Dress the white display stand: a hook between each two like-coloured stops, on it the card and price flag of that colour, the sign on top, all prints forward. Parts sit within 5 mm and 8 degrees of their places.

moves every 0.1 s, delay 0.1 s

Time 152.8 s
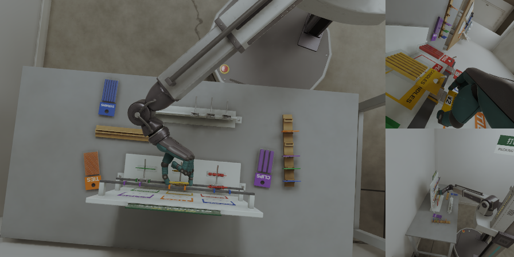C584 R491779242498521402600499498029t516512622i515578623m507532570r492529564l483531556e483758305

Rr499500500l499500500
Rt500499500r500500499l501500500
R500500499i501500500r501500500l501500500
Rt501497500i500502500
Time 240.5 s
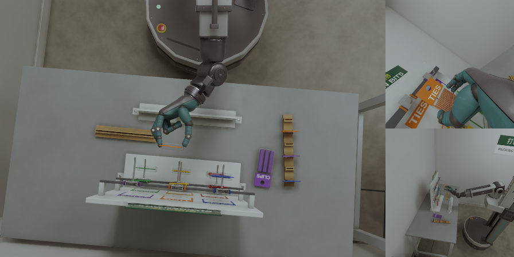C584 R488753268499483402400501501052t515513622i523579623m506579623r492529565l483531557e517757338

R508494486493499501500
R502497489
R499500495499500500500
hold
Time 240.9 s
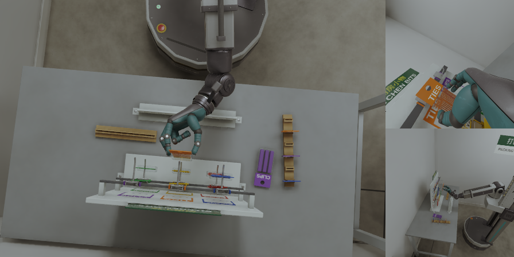C584 R492750263500474404400500500052t515513622i523579623m506579623r492529565l483531557e519759333

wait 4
R498500500
hold
hold
R498500499
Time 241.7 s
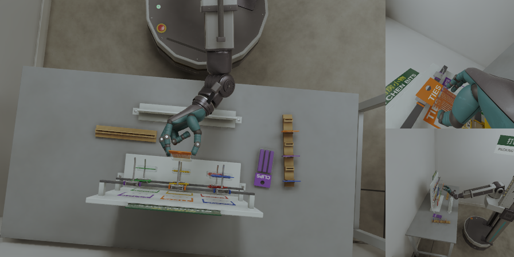C584 R492751263500473404400500500052t515513622i523579623m506579623r492529565l483531557e519759334

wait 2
R499499498502500500500
R498497495504500501500
R498497492504500501500
R498497490503500501500
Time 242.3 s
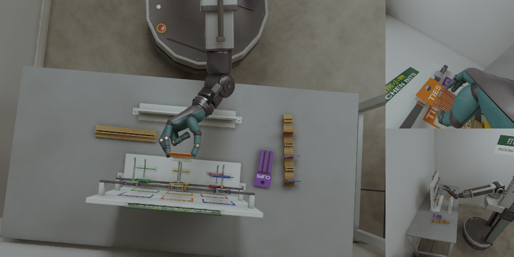C584 R491750261500477403400499500052t515513622i523579623m506579623r492529565l483531557e518757332

R498500489502500501500
R497503489
R497505490
R498505492
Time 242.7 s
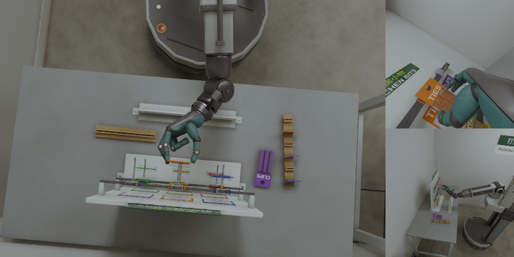C584 R491750257501479402400498500052t515513622i523579623m506579623r492529565l483531557e518757328

R499503496
R499501499
hold
hold
R499500497501501500500
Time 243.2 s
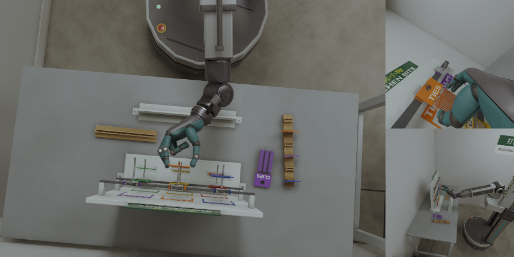C584 R491752255501479402400498500052t515513622i523579623m506579623r492529565l483531557e518758327

R499500494502501500500
R499501493503501500500
R498502493t499509499i500494500m500494499
R498502495501500499500t500503500i500498500m500498500
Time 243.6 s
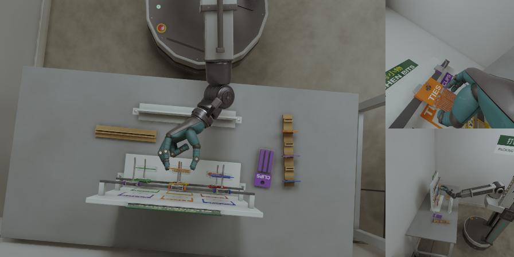C584 R491752253499482402400498501052t515513622i523579623m506579623r492529565l483531557e518758324

R498501497t500499500i500501500m500501500r500500501
Rr500499500
R499500499i500501500m500501500r500500499
Rt501499500i500501500m500501500r500500499
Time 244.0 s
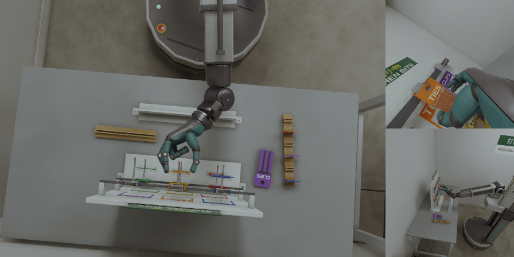C584 R491752252499483402400499501055t514511623i524581623m506581623r492528565l483531557e518757324

Rt501497500i500503500m500503500
Rt501493499i500507500m500507500r500500503l500500502
Ri500508500m500508500r500500505l499500505
Rt500498500r499502508l499501510
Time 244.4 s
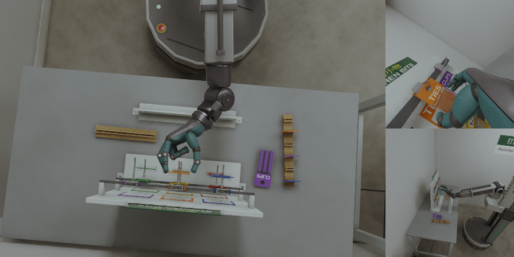C584 R491752252499483402400499501065t516506622i524586623m506586623r492528567l483531558e518757324

Rr499502508l500501507
R499500501r499502506l500501505
R499500506
R499500512r500501502l500501502
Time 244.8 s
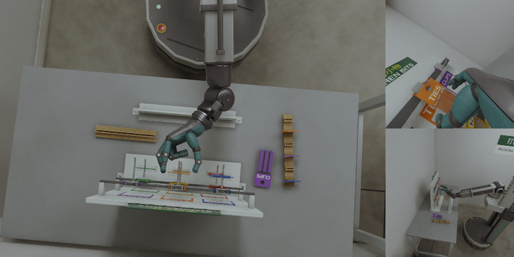C584 R491752252499483402400499501069t515505622i524590623m506590623r491530576l482532567e518757325

R500501521501500500500l500501502
R502502528502501500500l500501502
R502507527506502500500r500500501l500500503
R502513522511503500500l500500501
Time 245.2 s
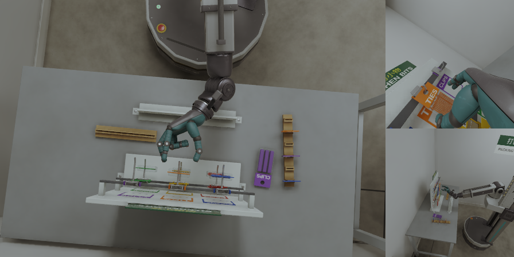C584 R492753262498485401400499502069t515505622i524590623m506590623r492531578l482533569e520756335

R502517517514505500500l500500501
R503519513516505500500l500500501
R503521510517505500500
R502521510517506500500
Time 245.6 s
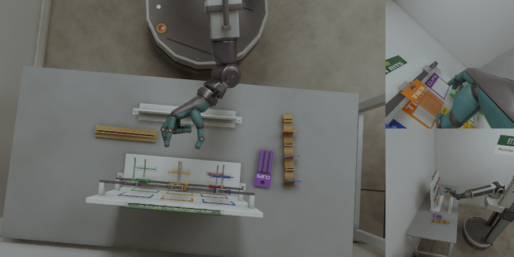C584 R493762270491507401400498508069t515505622i524590623m506590623r492531578l482532570e523754341

R502520509517506500500
R502520508518505500500
R502520507518505499500
R502520507517505499500
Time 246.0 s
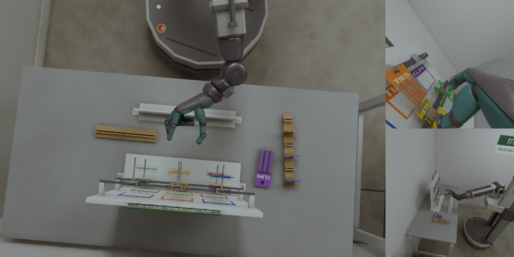C584 R494772274483533407401494516069t515505622i524590623m506590623r492531579l482532570e528753340

R502521506517505500500
R502521506518504500500
R502520506518504499500
R503519507517504498500
